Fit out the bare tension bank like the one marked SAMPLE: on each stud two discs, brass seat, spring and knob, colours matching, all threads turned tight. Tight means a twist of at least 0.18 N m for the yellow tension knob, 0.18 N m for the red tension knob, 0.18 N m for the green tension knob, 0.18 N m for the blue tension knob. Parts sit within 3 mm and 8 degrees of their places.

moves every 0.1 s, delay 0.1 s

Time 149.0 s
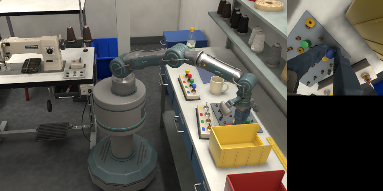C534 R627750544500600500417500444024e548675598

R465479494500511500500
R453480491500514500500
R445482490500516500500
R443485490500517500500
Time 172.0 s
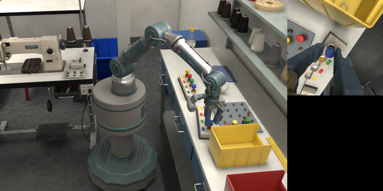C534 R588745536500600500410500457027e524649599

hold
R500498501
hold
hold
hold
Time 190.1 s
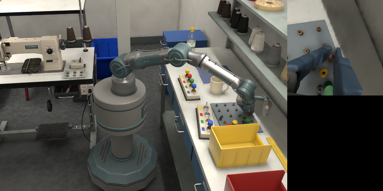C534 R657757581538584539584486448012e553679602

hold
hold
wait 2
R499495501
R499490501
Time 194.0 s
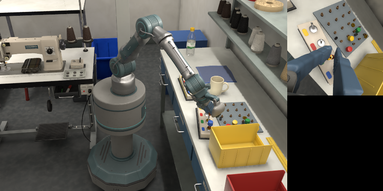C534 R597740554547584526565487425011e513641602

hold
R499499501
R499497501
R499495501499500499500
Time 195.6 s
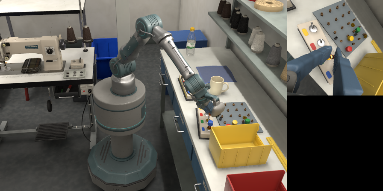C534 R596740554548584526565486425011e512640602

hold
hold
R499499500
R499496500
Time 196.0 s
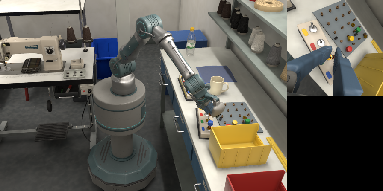C534 R597740554548584526565486425011e512641602

R499495501
R499494502
hold
hold
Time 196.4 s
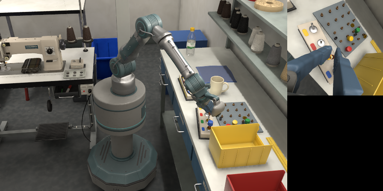C534 R596739554548584526565486425011e512640603

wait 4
R497500501
R496501501
R496503501
R498504501
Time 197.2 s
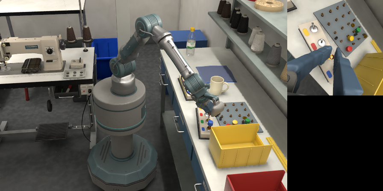C534 R596739554548584526565486425011e512640602

hold
hold
R500499501
R500496501
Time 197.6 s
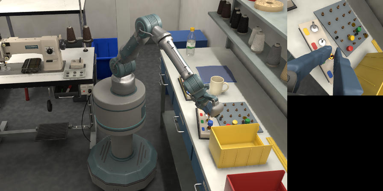C534 R595740554548584526565486425011e512640602

R500494501
R499494501
R499496501
hold
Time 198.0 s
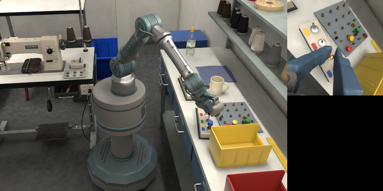C534 R595739554548584526565486425011e511640603

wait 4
R502500501
R504501501
R504503501
R501504501
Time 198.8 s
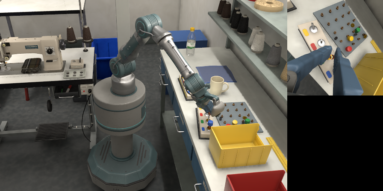C534 R597739554548584526565486425011e512640602

R499503501
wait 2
R499499501
R499496501
R499494501
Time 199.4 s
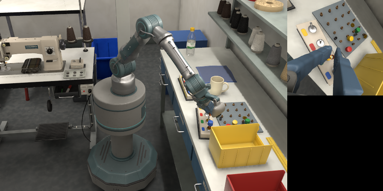C534 R597740554548584526565486425011e513641602

hold
R499496501
R499498501
hold
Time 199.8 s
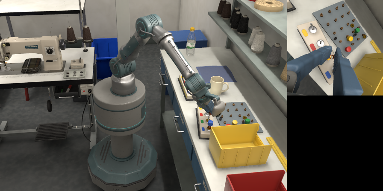C534 R597739554548584526565486425011e512640602

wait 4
R499500500
R499501499
R499503499
R499504500
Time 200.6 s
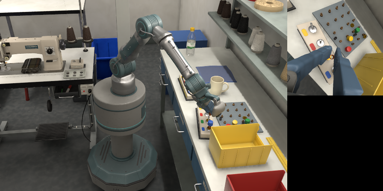C534 R597739554548584526565486425011e513641602

R499503501
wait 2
R499499501
R499496501
R499495501
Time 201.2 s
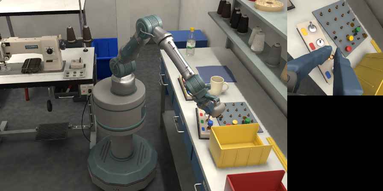C534 R597740553548584526565486425011e513641602

R499494501
hold
hold
hold
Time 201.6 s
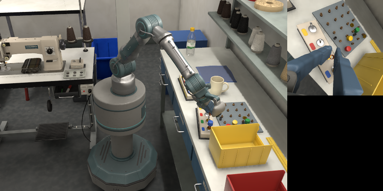C534 R597739553548584526565486425011e512640602

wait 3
R497500504
R495501506
R495503505
R497504502
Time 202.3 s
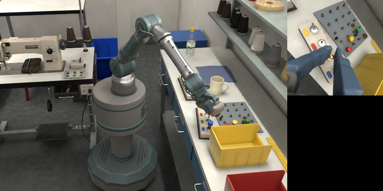C534 R596740555548584526565486425011e512640603

hold
hold
R499498501
R499495501
R500493501
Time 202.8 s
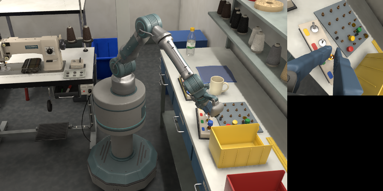C534 R595740555548584526565486425011e512640603

R500494501
hold
hold
R499498501
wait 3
R498500499
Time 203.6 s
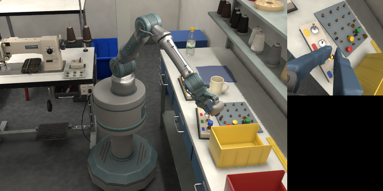C534 R596739555548584526565486425011e511639603

R498501498
R498503498
R499504500
hold
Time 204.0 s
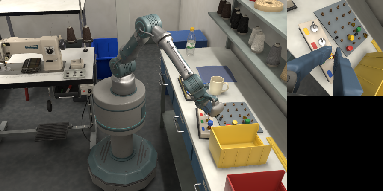C534 R595740554548584526565486425011e512640602

hold
R499498502
R499495502
R500494501
R500494501
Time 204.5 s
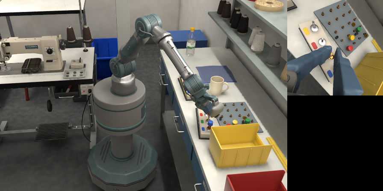C534 R595739554548584526565486425011e511640602

hold
hold
hold
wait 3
R503500502
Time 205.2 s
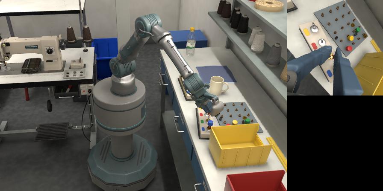C534 R595739554548584526565486425011e511640603

R506502503
R505504502
R501504501
R499502501
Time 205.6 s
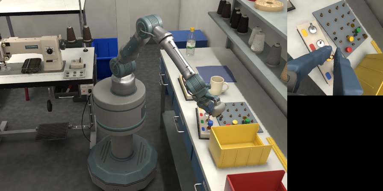C534 R597740554548584526565486425011e513641602

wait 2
R498498501
R498495501
R499494501
R499494502
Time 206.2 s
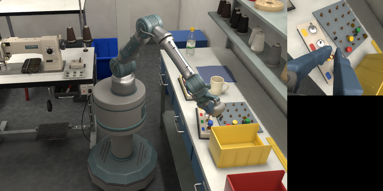C534 R597739554548584526565486425011e512640602

hold
R499498501
hold
hold
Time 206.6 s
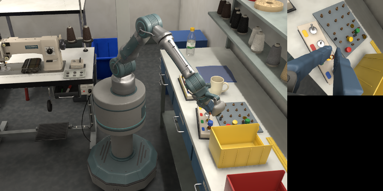C534 R597739554548584526565486425011e512640603

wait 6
R499498501502500501500
R498498501504500502500
R498499501507500503500
R497499500508500504500
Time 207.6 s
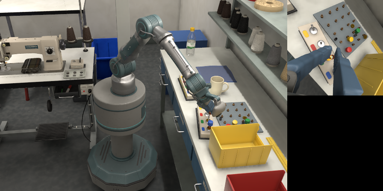C534 R597739554546584529565490425011e513642601

R497499500507500503500
R498498501506500502500
hold
hold
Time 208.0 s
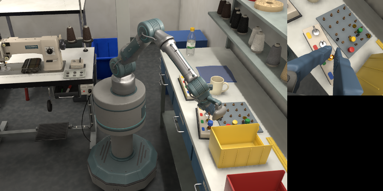C534 R596739554543582537565500424011e515645597

hold
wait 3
R499500501
R499503501
R499505501
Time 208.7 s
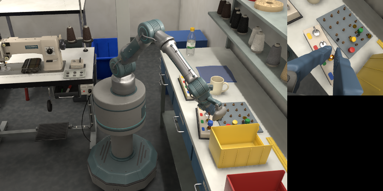C534 R596739554543582537565500424011e515645597

R500505501
hold
hold
hold
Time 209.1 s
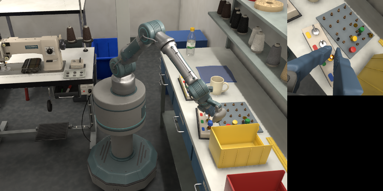C534 R596741554543582537565501424011e516646597

R499499501500503500500
R499500500500506500500
R499502500499510500500
R500503499499513500500
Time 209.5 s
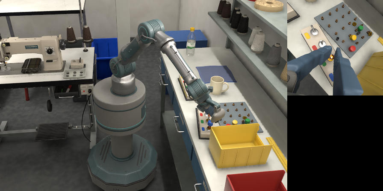C534 R596742554545582534559500419011e514644598

R500503499499516499500
R500503499499516499500
R500503499499516499500
R500504499499516500500
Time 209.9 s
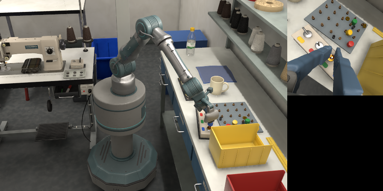C534 R597744553553582521539499408011e512640602

R500504499499516500500
R500503499499514500500
R500504500499509500500
R500505501500505500507
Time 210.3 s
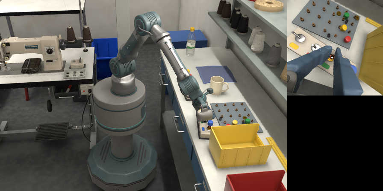C534 R596746552556583509520498402011e510638605

hold
hold
hold
hold
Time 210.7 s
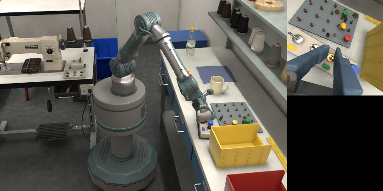C534 R597747552556583509518498402018e511638605

R499498500
hold
R500498499
R500498500
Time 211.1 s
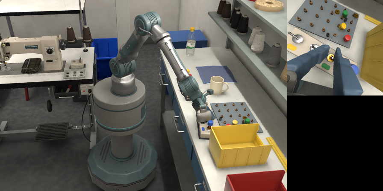C534 R597747552556582509519498402018e511638605

hold
hold
R499493501
R499487501
R500482501
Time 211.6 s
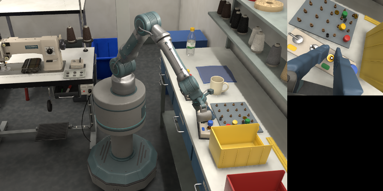C534 R597744551556582509518498402018e510637606

R503482501499499501500
R513486502498498503500
R523493504496496504505
R536501505495494507500
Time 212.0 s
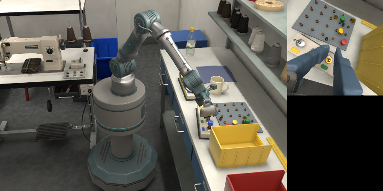C534 R602739552553585508522496402018e512637607

R547505506493493508510
R556508506491492510500
R559510507490491510504
R560511507489492509500
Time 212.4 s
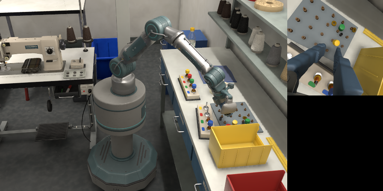C534 R625743554539592504534489407032e529648606

R557512506489493508500
R548511505491494506500
R537510504493495505500
R524508503495497503500
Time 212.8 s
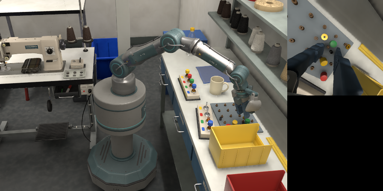C534 R645748557529596495545482412032e546665607

R515507503496498501500
R507505502
R502503501
R500501500
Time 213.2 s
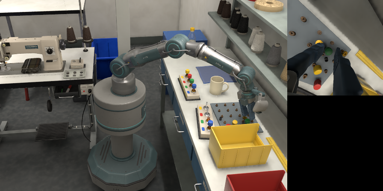C534 R650751557528596492546479414032e550669607

R499500500500500500500
R499499501
hold
hold
hold
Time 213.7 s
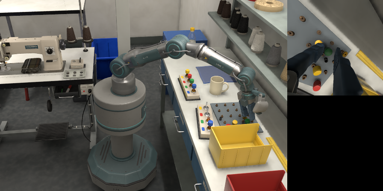C534 R650752557528596492546479414032e550670607

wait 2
R499501501
R499503501
R499506501
R499507501
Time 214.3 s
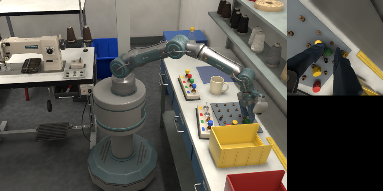C534 R650754557528596492546479414032e550670607

R499507501
R499505501
R499502502
R498500503
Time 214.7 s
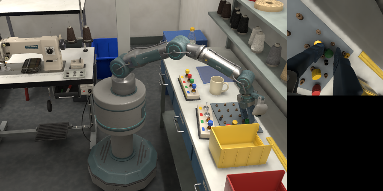C534 R650756557528596492546479414032e551671607

R498499503
hold
hold
R499498501500500500485
hold
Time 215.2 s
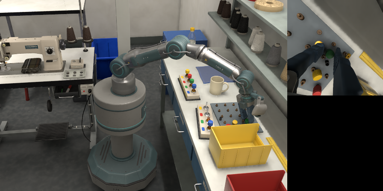C534 R650757558528596492546479414032e551671607

hold
hold
hold
R499499501500499500492
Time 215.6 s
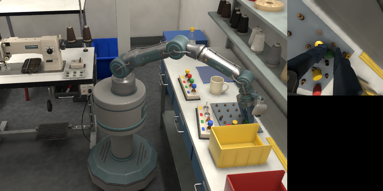C534 R650756558528596492546479414024e551671607

hold
hold
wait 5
R499495501
R498491501
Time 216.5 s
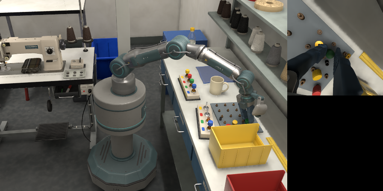C534 R650757558528596493547480414024e551671607

R496483501
R492478500
R483477499
R471481498500499500500
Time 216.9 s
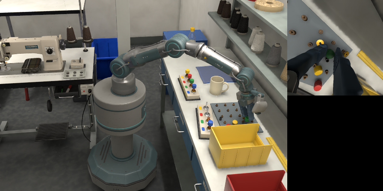C534 R648750557528596492547479414024e547665608

R458482496500498500500
R448482495500498500500
R442482494500498500500
R440483495500497501500
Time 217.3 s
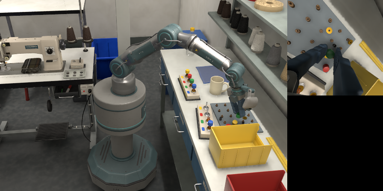C534 R629743555529595493549479415024e533649610

R441485495
R444487495500498501500
R454490496500498501500
R464493497
